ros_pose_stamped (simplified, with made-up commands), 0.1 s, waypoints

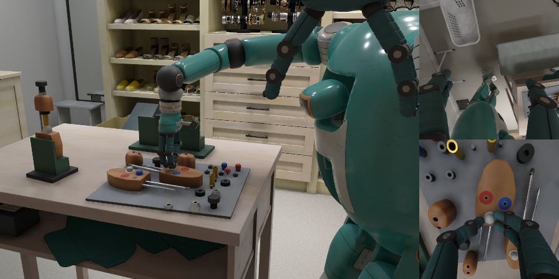R 503 -194 64, 0 0 -100, 36 93 0, 14, tips 0 -17 145, 12 14 146, -12 15 147. L 300 437 382, -1 0 -100, 82 -58 -1, 126, tips 0 75 145, 12 -74 147, -12 -74 147. Base. Camera 467 852 466, -6 -95 -31, -100 7 0
right_pose: {position: {x: 0.5029, y: -0.1942, z: 0.0639}, orientation: {x: 0.186, y: 0.983, z: 0.001, w: 0.002}}
right_gripper: {position: 0.0143}
right_thumb: {thumb_x: 0.0000, thumb_y: -0.0170, thumb_z: 0.1455}
right_index: {index_x: 0.0115, index_y: 0.0143, index_z: 0.1463}
right_middle: {middle_x: -0.0115, middle_y: 0.0146, middle_z: 0.1467}
left_pose: {position: {x: 0.3001, y: 0.4368, z: 0.3822}, orientation: {x: -0.888, y: -0.460, z: 0.002, w: 0.003}}
left_gripper: {position: 0.1261}
left_thumb: {thumb_x: 0.0000, thumb_y: 0.0751, thumb_z: 0.1454}
left_index: {index_x: 0.0115, index_y: -0.0740, index_z: 0.1466}
left_middle: {middle_x: -0.0115, middle_y: -0.0740, middle_z: 0.1466}
base: {forward: 0.0000, left: 0.0000, turn_left: 0.000}

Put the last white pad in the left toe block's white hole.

right_pose: {position: {x: 0.5029, y: -0.1942, z: 0.0739}, orientation: {x: 0.186, y: 0.983, z: 0.001, w: 0.002}}
right_gripper: {position: 0.0189}
right_thumb: {thumb_x: 0.0000, thumb_y: -0.0191, thumb_z: 0.1456}
right_index: {index_x: 0.0115, index_y: 0.0172, index_z: 0.1463}
right_middle: {middle_x: -0.0115, middle_y: 0.0186, middle_z: 0.1467}
left_pose: {position: {x: 0.3007, y: 0.4360, z: 0.3823}, orientation: {x: -0.889, y: -0.458, z: 0.000, w: 0.002}}
base: {forward: 0.0001, left: 0.0006, turn_left: 0.000}
